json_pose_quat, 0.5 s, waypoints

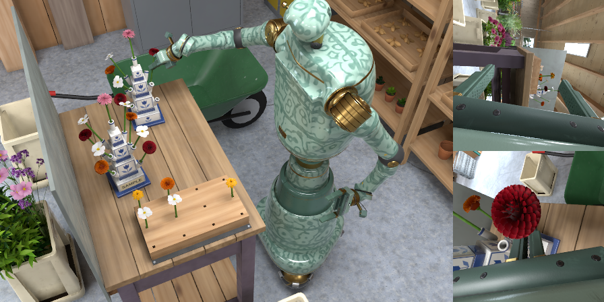R 505 -527 1060, 64 -44 -63, -77 -44 -47, 5. L 80 264 783, 97 15 17, -15 -13 98, 110. Base. Camera 812 1092 2330, -24 -62 -75, -92 39 -3
{"right": {"position": [0.505, -0.527, 1.060], "rotation": [0.009, -0.732, 0.530, -0.428], "gripper": 0.005}, "left": {"position": [0.080, 0.264, 0.783], "rotation": [0.468, 0.445, 0.464, 0.606], "gripper": 0.110}, "base": [0.000, 0.000, 0.000]}

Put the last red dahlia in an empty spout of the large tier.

{"right": {"position": [0.515, -0.517, 1.033], "rotation": [0.016, -0.734, 0.529, -0.426], "gripper": 0.007}, "left": {"position": [0.081, 0.264, 0.783]}}
